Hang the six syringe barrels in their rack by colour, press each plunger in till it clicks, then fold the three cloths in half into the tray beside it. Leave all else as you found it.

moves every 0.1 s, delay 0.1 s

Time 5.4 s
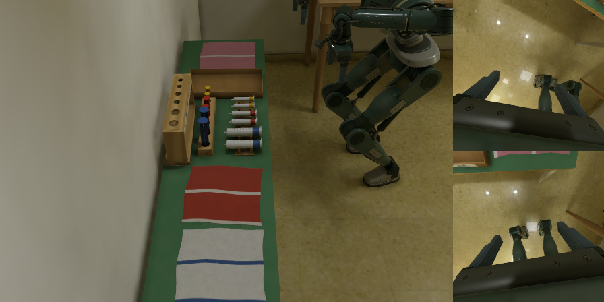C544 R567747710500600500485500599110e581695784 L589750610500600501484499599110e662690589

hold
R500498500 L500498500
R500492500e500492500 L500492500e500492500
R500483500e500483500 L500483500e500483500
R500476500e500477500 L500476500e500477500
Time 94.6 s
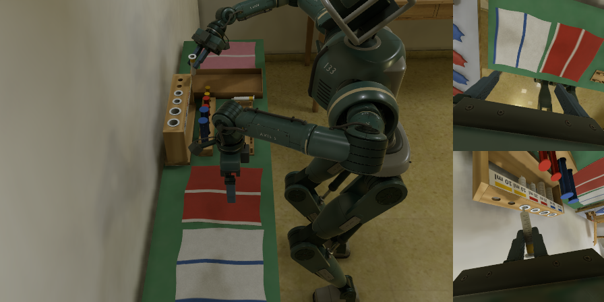C544 R457737610440553440573506432016e557704674 L494725457500600501504499600110e561665422

R471506499495505498500e478501491
R476512499
R486514500
R494513500
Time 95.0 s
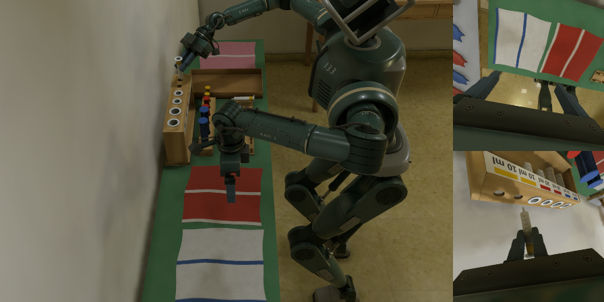C544 R446740609438551441569500427016e549705670 L494725457500600501504499600110e561665422

R499507501
hold
R500500500
hold
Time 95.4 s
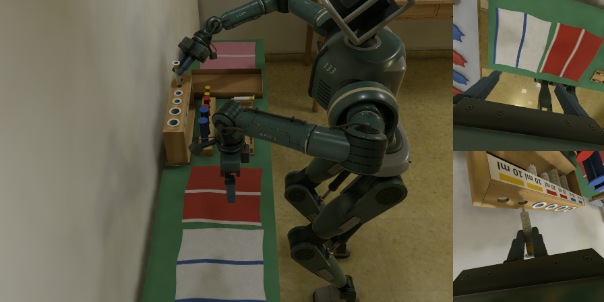C544 R445743609437551441569500427016e549706670 L494725457500600501504499600110e561665422

hold
R500502500
R500503500499500500500
R500505500
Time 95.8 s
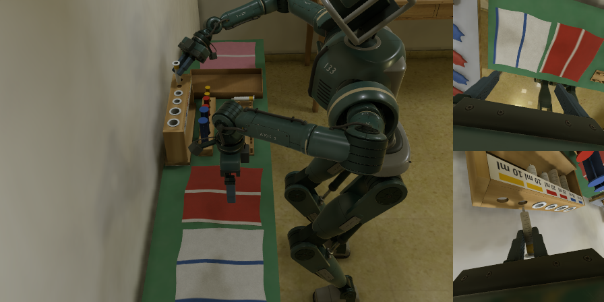C544 R445743609437551441569500427016e549706670 L494725457500600501504499600110e561665422

R500505499
R501505499499500499500
R501504499
R500504500
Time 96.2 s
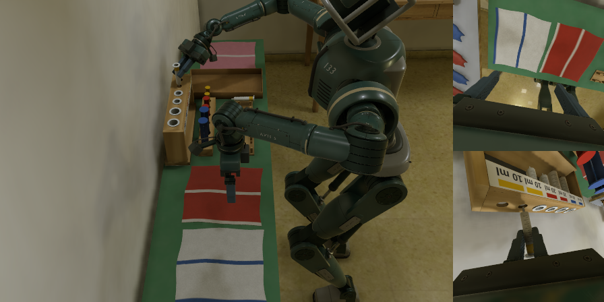C544 R445745609438551440569498427016e548707670 L494725457500600501504499600110e561665422

R500504500
R500505500
R500506500
R500506500
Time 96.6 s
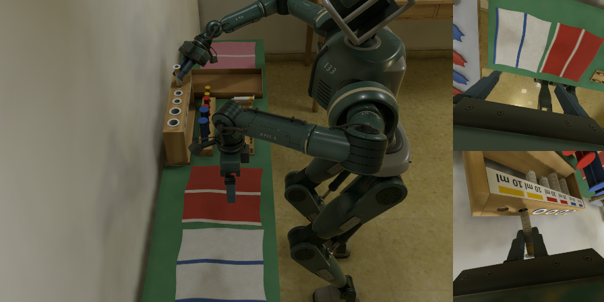C544 R445747609438551440569498427016e548708670 L494725457500600501504499600110e561665422

R500505500
R500505500
R500506500
R500506500
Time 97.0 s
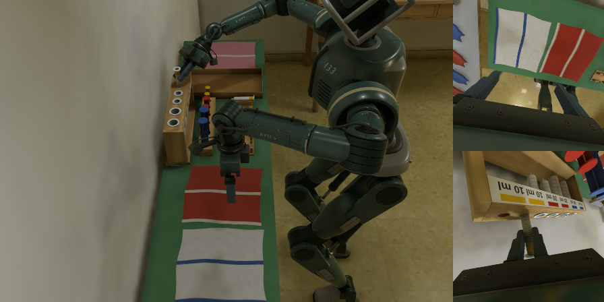C544 R445749609438551440569498427016e548709670 L494725457500600501504499600110e561665422

R500505500
R500505500
R500506500
R499506500
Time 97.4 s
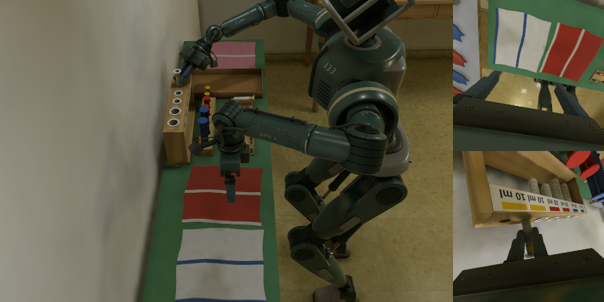C544 R445752609438551440569498427016e548711669 L494725457500600501504499600110e561665422

R499506500
R500505500
R500505500
hold
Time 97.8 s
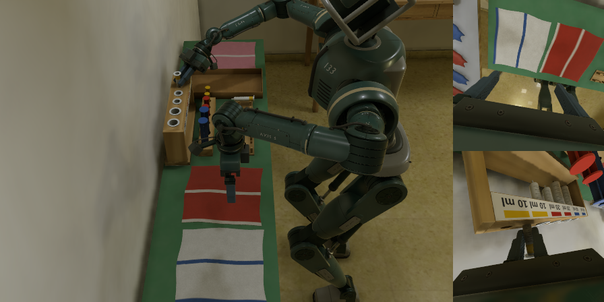C544 R445754609438551440569498427016e548712669 L494725457500600501504499600110e561665422

R500502500
hold
hold
R500500500500500500519
hold
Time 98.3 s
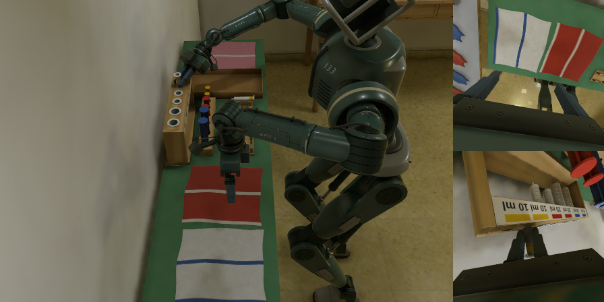C544 R445755609438551440569498427016e548712669 L494725457500600501504499600110e561665422

hold
hold
hold
hold
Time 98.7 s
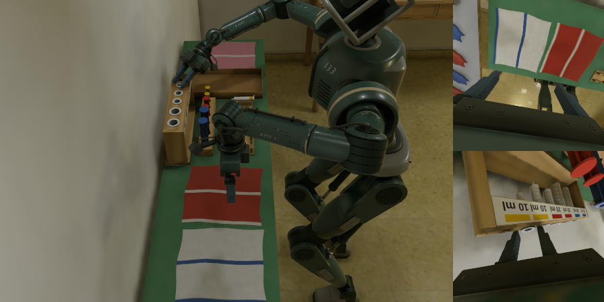C544 R445755609438551440569498427035e548712669 L494725457500600501504499600110e561665422

hold
R503495502
R506490505
R510485508502498501500
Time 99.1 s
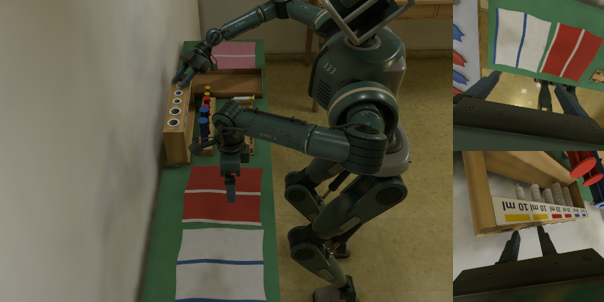C544 R446754609438551440569498427035e549711670 L494725457500600501504499600110e561665422

R512483509505495502500
R515483509509491503500
R517485509511489504500
R518488508512488505500
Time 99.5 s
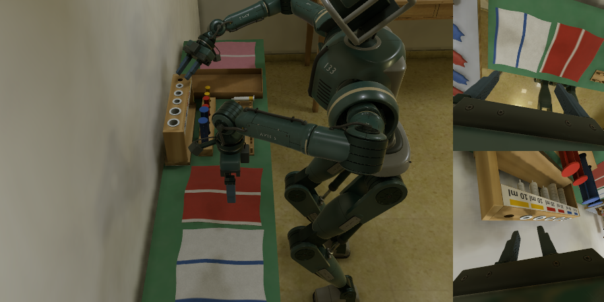C544 R450748613441553440573505432035e553709672 L494725457500600501504499600110e561665422

R519492506512488505500
R519495505513488504500
R518497505513487504500
R517499504512487504500
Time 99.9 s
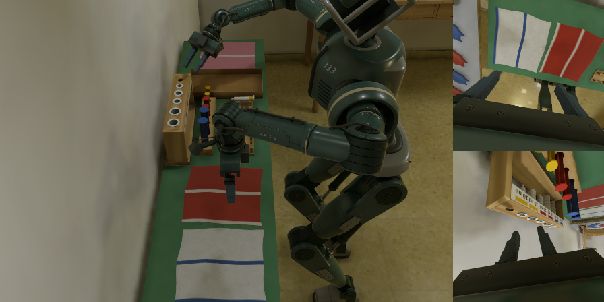C544 R459744616448561440584523451035e559706675 L494725457500600501504499600110e561665422

R517501503512488505500
R517501503512488505500
R517501503512488504500
R516502503512488504500
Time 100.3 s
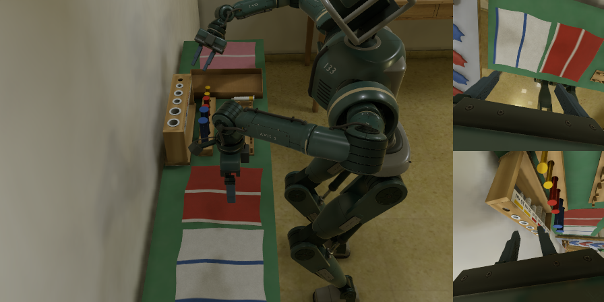C544 R466744618454568442589536472035e562705676 L494725457500600501504499600110e561665422

R516502503513487504500
R515502503513487504500
R515502503512488505500
R515502503512488505500
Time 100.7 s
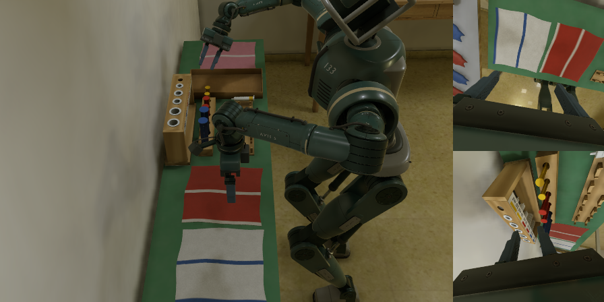C544 R472745619459574447589544493035e564704677 L494725457500600501504499600110e561665422

R515502503512488504500
R515502503513488504500
R515503503513488504500
R514503503512487504500
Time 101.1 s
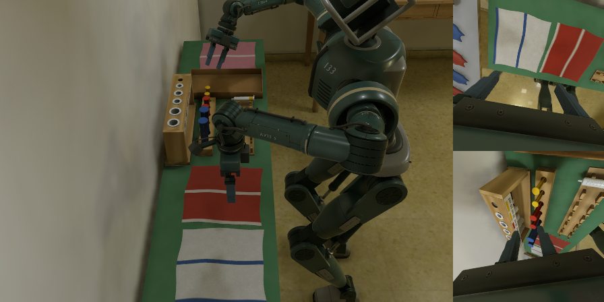C544 R479745621463581455584550520035e568703678 L494725457500600501504499600110e561665422

R514504503512487505500
R514505503512488505500
R514505503513488504500
R513506504513488504500
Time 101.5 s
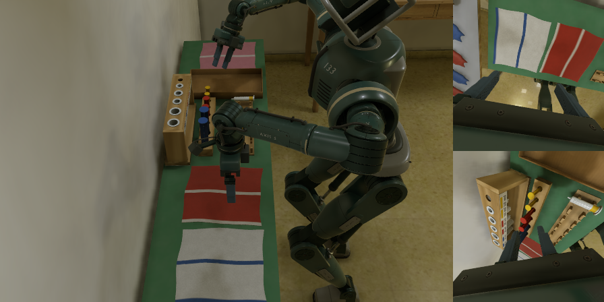C544 R485747622464586463574550544035e572703679 L494725457500600501504499600110e561665422

R513506503512488504497
R513508503512488504500
R513508503512488504500
R512509503512488504500
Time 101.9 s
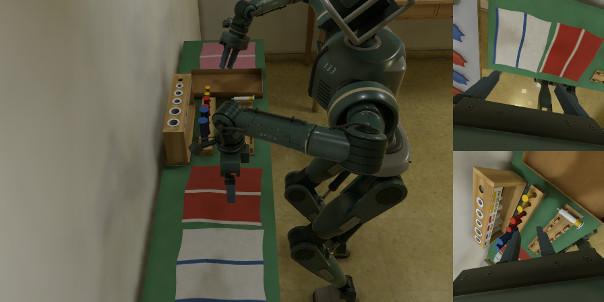C544 R491750624464589473561545565032e575702679 L494725457500600501504499600110e561665422

R512509503512488505500
R511510503513488505500
R511511503513487504500
R510512503512487504500
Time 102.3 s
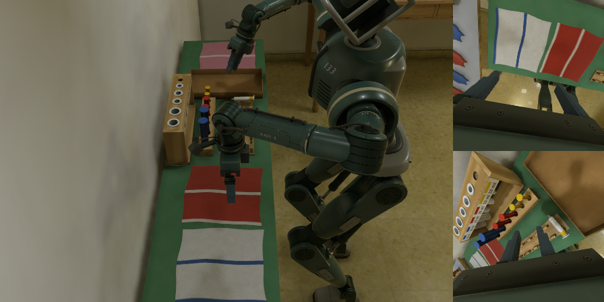C544 R496754625461590482545535582032e578703680 L494725457500600501504499600110e561665422

R510513503512488504500
R510514502512488505500
R509516502512488505500
R508517502512488505500
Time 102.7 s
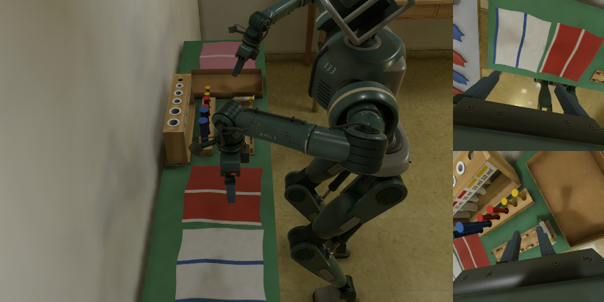C544 R499759627458590490529524593032e580703680 L494725457500600501504499600110e561665422

R509519502512488504500
R509521502512488504500
R508523502512489504500
R508526500508493503500
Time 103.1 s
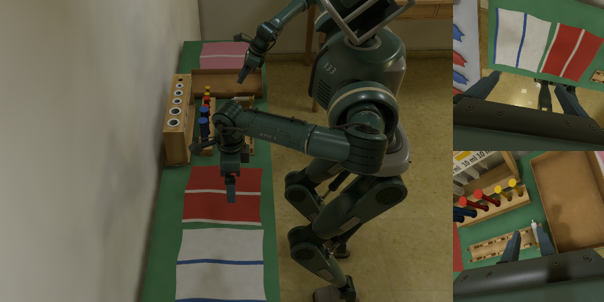C544 R503768628452588499508506599032e582704680 L494725457500600501504499600110e561665422

R507528499504496502500
R506524500
R504517500
R502508500
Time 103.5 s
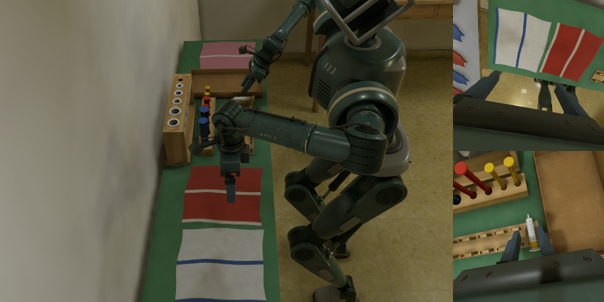C544 R506778628450587501502500600032e581705680 L494725457500600501504499600110e561665422

hold
hold
R500504501
R500509501
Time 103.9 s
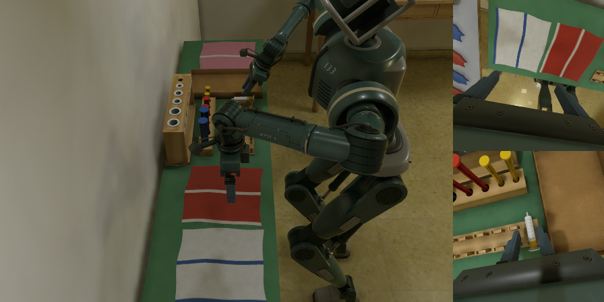C544 R506780628450587501503500600032e581706680 L494725457500600501504499600110e561665422

R500513500
R500515500
R500516501
R500515501500501500500
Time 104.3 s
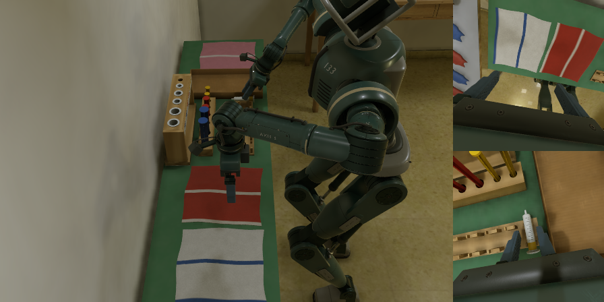C544 R506786628450587501503500600032e579707679 L494725457500600501504499600110e561665422

R500512500
R500509500
hold
hold
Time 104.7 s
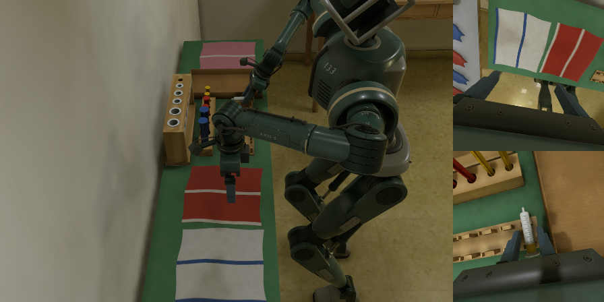C544 R506791628450587502503500600032e577709679 L494725457500600501504499600110e561665422

hold
R500500501500500500495
hold
R500500500500500500495
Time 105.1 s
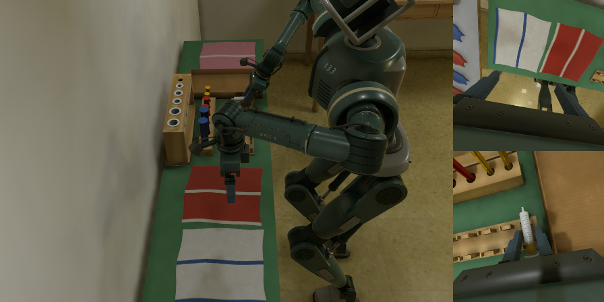C544 R506791628450587502503500600027e577709679 L494725457500600501504499600110e561665422

hold
R500500500500500500495
R500500500
R500500500500500500495
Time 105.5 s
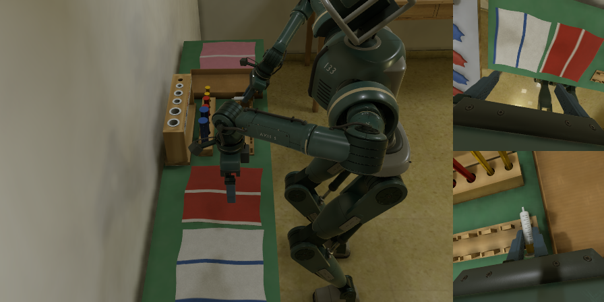C544 R506791628450587502503500600017e577709679 L494725457500600501504499600110e561665422

hold
R500500500500500500495
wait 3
R500495500
R500488500
R500480500
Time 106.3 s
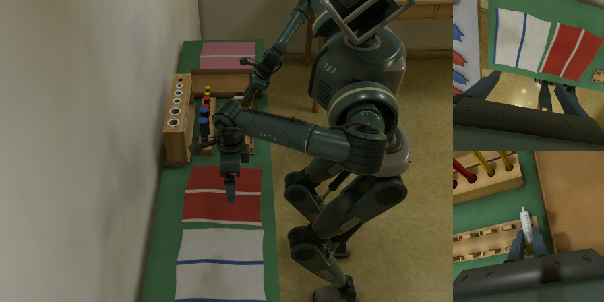C544 R506788628450587502503500600016e578708679 L494725457500600501504499600110e561665422

R500474500
R498471500496504498500
R497472499492508497500
R496475498489511496500
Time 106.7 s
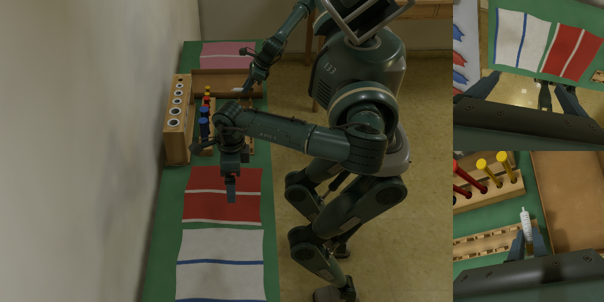C544 R506777628452588499509506599016e582705680 L494725457500600501504499600110e561665422

R496477498488512496500
R495479498488512496500
R495481498488512496500
R494483499487512495500
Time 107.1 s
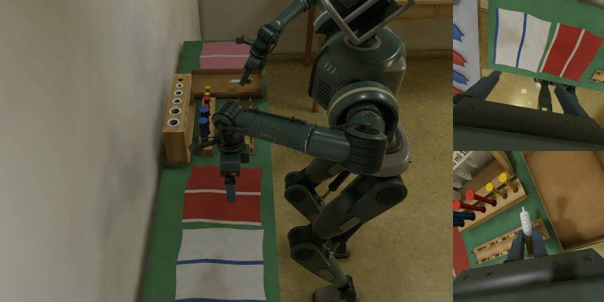C544 R504769627457590493525520595016e583703680 L494725457500600501504499600110e561665422

R493483499487512495500
R493484498488512496500
R493485497488512496500
R492486498488512496500
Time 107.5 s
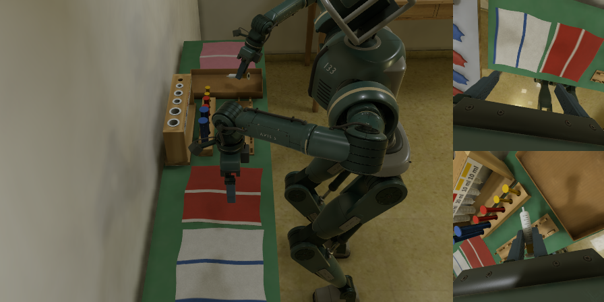C544 R502761626461591484543534584016e583703680 L494725457500600501504499600110e561665422

R492486498487512496500
R492487498487512496500
R491487498488512495500
R491487498488512495500
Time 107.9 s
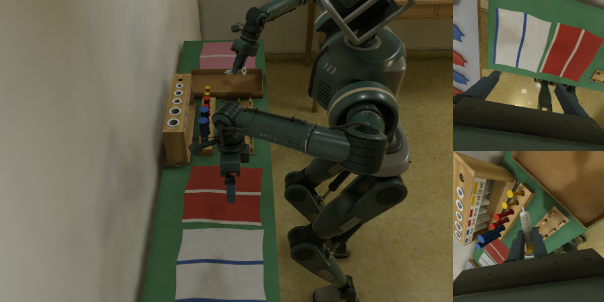C544 R498756626463589474560544567016e582702680 L494725457500600501504499600110e561665422

R491488498488512496500
R491489498488512496500
R490488498487512496500
R489488498487512496500
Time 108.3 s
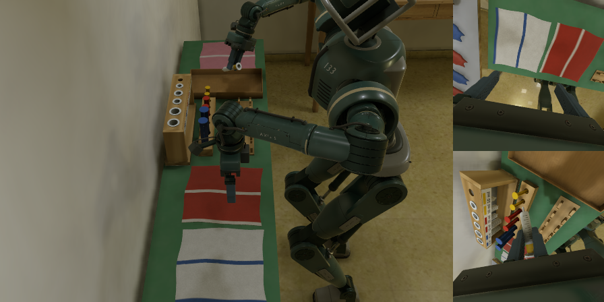C544 R494750624464586463575550544016e580702680 L494725457500600501504499600110e561665422

R489489498488513496500
R489490498488513495500
R488490498488512495500
R487490498488512496500
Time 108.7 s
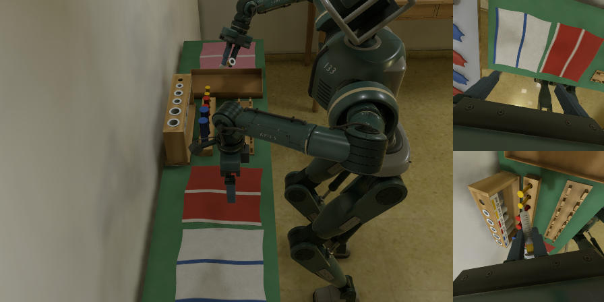C544 R489745623462581455584550520016e578703680 L494725457500600501504499600110e561665422

R487491498487512496500
R487492498487512496500
R486492498487512496500
R485492498488512496500
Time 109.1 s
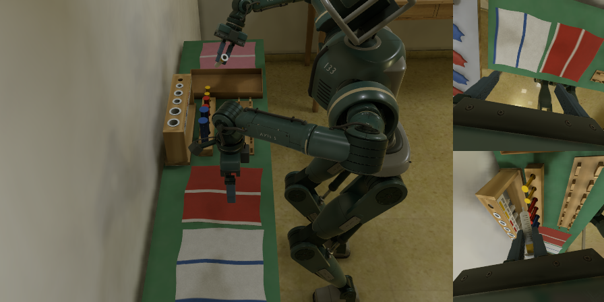C544 R483742622459575448589546495016e576703679 L494725457500600501504499600110e561665422

R485493499488512496500
R484494498488512496500
R484494498488513496500
R483494499487513495500e492499499
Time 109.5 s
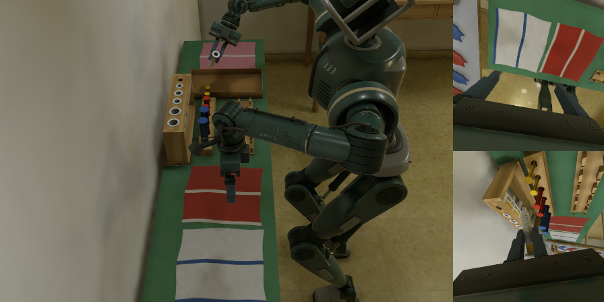C544 R478739621455569444589538475016e573704679 L494725457500600501504499600110e561665422

R482495499487512496500e492498500
R481496499488512496500
R481497499488512496500
R480497499487512496500
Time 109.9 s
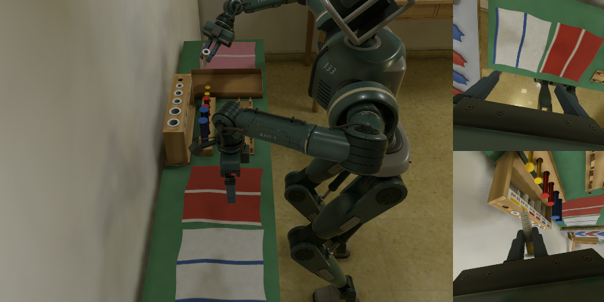C544 R469737621448561440584523450016e569704678 L494725457500600501504499600110e561665422

R479499499488512496500
R477498500488513496500
R475499499488512496500
R471499499489510496500
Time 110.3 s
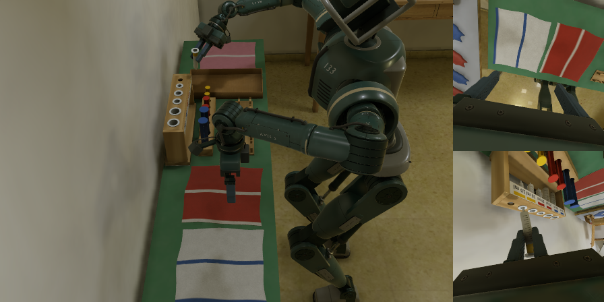C544 R459737620441554440574508434016e563706676 L494725457500600501504499600110e561665422

R469501499491509497500
R471506499
R477512500499502500500
R486514500
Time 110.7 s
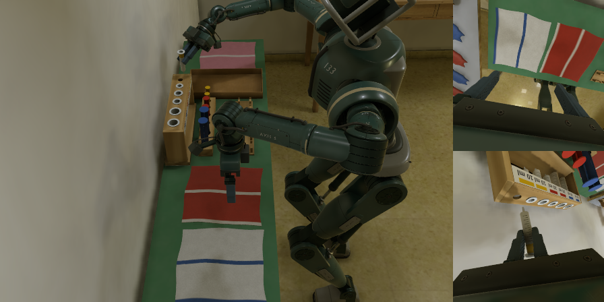C544 R447739619438551441569500428016e554708673 L494725457500600501504499600110e561665422

R494513500
R499508500
hold
hold
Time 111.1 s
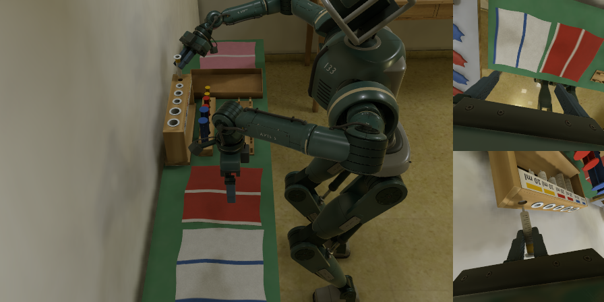C544 R446743619437551441569500427016e553710672 L494725457500600501504499600110e561665422

hold
R500501500
R500502500499500499500
R499504500
R499504500499500499500
R500505499499500500500
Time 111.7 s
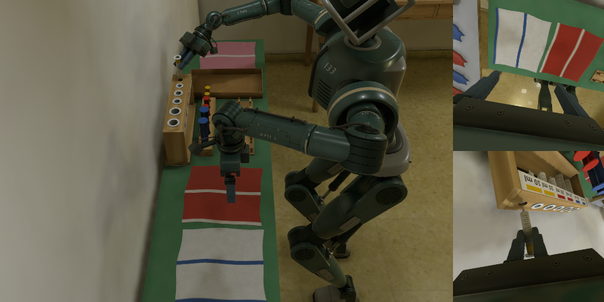C544 R446744619438551441569499427016e552710672 L494725457500600501504499600110e561665422

R500504499499500500500
R500504500499500500500
R500505500
R500506500
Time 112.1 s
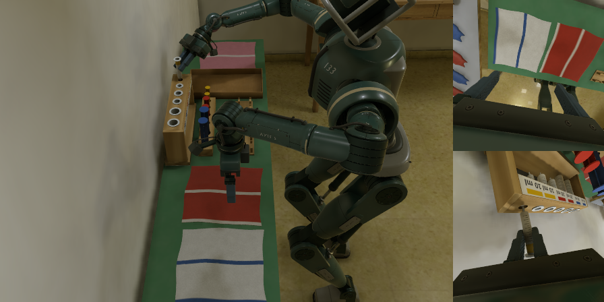C544 R446745619438550440569498427016e552711672 L494725457500600501504499600110e561665422

R500505500
R500505500
R500506500
R500506500
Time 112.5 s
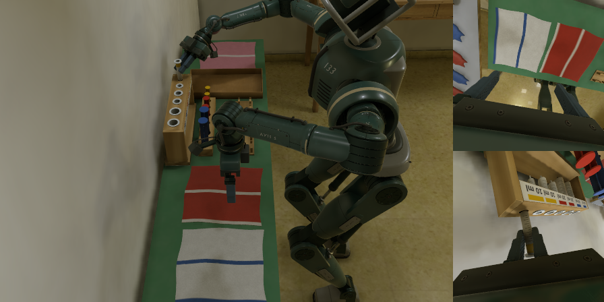C544 R446748619438550440569498427016e552712671 L494725457500600501504499600110e561665422

R500506500
R500505500
R500505500
R500505500
